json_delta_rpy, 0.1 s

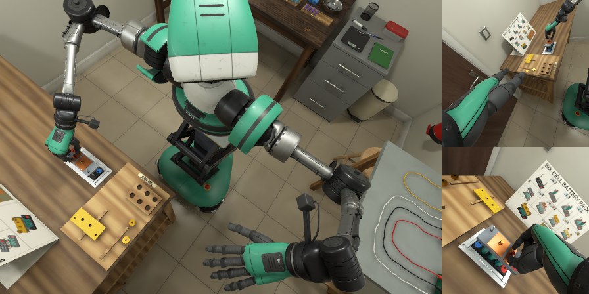R 474 -255 947, 5 1 -100, 97 26 5, 6, tips 15 32 124, 16 62 125, 6 44 69, -10 41 62, -21 40 57. L 342 387 1223, -17 -9 -98, -79 61 8, 49, tips 69 -87 87, 34 -146 93, 6 -157 98, -23 -147 95, -49 -123 82. Base. Camera 439 268 1798, -39 -15 -91, -62 77 14

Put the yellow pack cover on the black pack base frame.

{"right": {"position": {"x": 0.1, "y": 0.0, "z": 3.8}, "grip": 0.07, "middle": {"middle_x": 0.0, "middle_y": 0.1, "middle_z": 1.3}}}
